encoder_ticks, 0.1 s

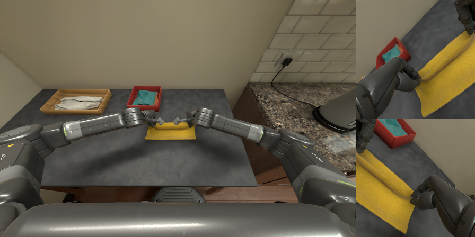R joints 50 32 -73 111 24 -79 65, 446 -65 34, 0 0 -100, 99 16 0, 0, tips 15 38 125, 20 51 126, 5 51 126, -12 47 122, -28 49 109. L joints 59 47 -83 115 30 -67 68, 446 143 34, 0 -1 -100, -99 16 0, 0, tips 14 -39 124, 22 -50 126, 5 -50 125, -12 -47 122, -28 -49 109. Torso joints 369. Base. Head 0 53. Camera 68 1 593, 60 0 -80, 0 -100 0
2623,2411,1214,3309,2318,1150,2786,0,15,38,125,20,51,126,5,51,126,-12,47,122,-28,49,109,2716,2577,1106,3356,2388,1281,2819,0,14,-39,124,22,-50,126,5,-50,125,-12,-47,122,-28,-49,109,369,0,0,2048,2048,2647

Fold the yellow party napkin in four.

2621,2412,1214,3309,2317,1152,2786,0,19,76,105,19,29,116,5,41,120,-12,47,122,-28,48,109,2714,2574,1105,3351,2385,1284,2819,0,20,-74,106,19,-31,116,5,-41,120,-12,-47,122,-28,-49,109,369,0,0,2048,2048,2646
